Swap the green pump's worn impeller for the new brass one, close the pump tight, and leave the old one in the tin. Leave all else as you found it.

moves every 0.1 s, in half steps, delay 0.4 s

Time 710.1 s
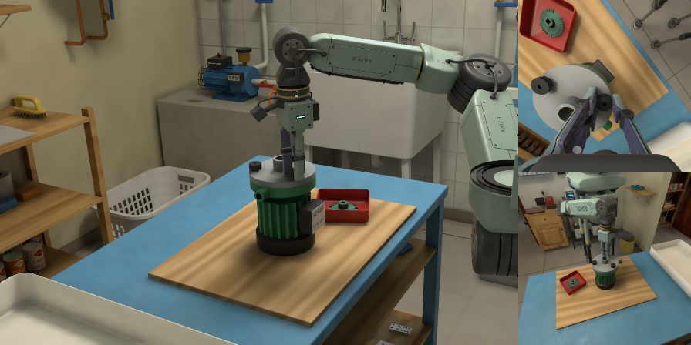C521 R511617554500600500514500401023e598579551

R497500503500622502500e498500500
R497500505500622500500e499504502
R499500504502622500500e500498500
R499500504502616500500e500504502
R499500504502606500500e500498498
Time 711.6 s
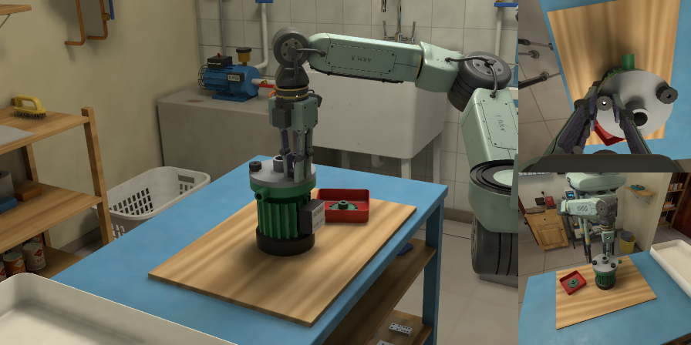C521 R510617554500600500423500564023e598578550

R500478500
R501458498e493492496
R511440487e492502502
R524434473500500500540e500504502
R545446451500502500540e524502498
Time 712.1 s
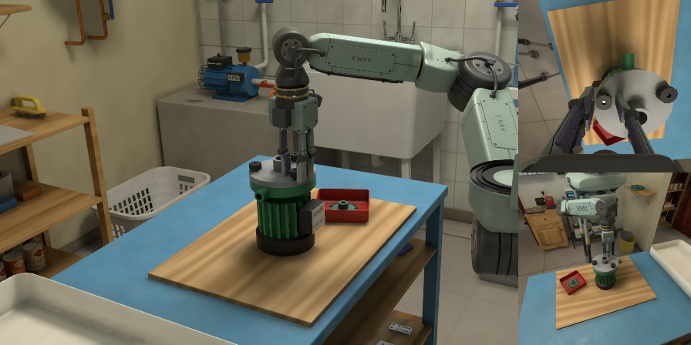C521 R510617554500600500423500564035e598578550

R563464432500500500540e541508498
R565474430500500500540e541510498
R558478438500500498500e532510498
R545484451e524506498
R531490467
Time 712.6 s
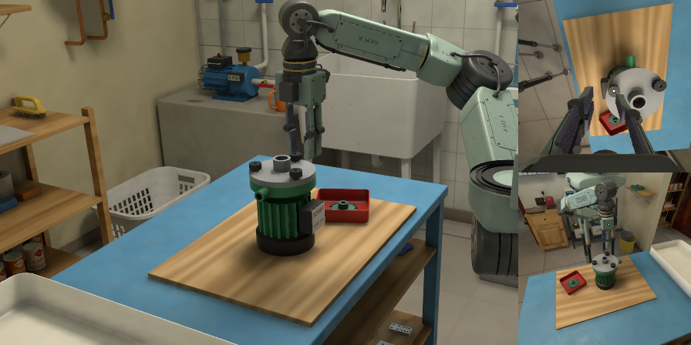C521 R516603548500600500423500564040e599577550

R514496484
R505500495
hold
R500500500
hold
